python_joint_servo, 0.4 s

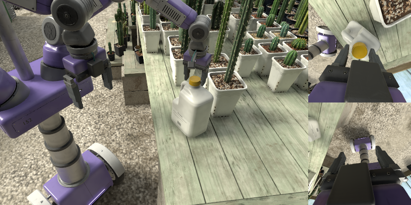R joints -39 30 -12 91 -12 69 34, 430 1 417, 0 0 -100, 0 -100 0, 94. L joints 7 43 -24 71 -9 58 76, 523 421 273, 0 10 -99, 100 10 1, 62. Torso joints 366. Camera 847 -259 793, -47 59 -66, 78 62 0
right.servo_j([-0.685, 0.527, -0.211, 1.595, -0.216, 1.205, 0.589])
right.gripper.move(0.094)
left.servo_j([0.125, 0.755, -0.423, 1.240, -0.153, 1.011, 1.326])
left.gripper.move(0.062)
torso.move(0.366)

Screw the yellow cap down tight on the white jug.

right.servo_j([-0.685, 0.529, -0.211, 1.595, -0.216, 1.205, 0.589])
left.servo_j([0.141, 0.789, -0.491, 1.176, 0.038, 1.074, 1.811])
